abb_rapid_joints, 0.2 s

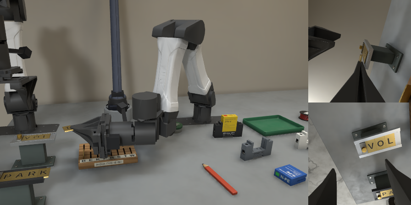R joints 11 -4 101 80 90 12, 277 -249 153, 5 1 -100, 2 100 1, 75. L joints 43 37 131 -76 38 90, 271 -113 88, -8 -100 -1, -2 1 -100, 1. Camera 861 -21 339, -94 17 -31, 17 99 2
T_ROB_R: MoveAbsJ [10.9,-3.9,100.7,80.0,89.9,11.8], vmax, fine, tool0;
T_ROB_R: g_MoveTo 75.0;
T_ROB_L: MoveAbsJ [42.6,36.6,130.6,-76.0,38.2,90.0], vmax, fine, tool0;
T_ROB_L: g_MoveTo 0.9;

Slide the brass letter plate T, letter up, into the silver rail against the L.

T_ROB_L: MoveAbsJ [43.4,37.9,128.5,-75.7,39.0,89.0], vmax, fine, tool0;
T_ROB_L: g_MoveTo 0.0;
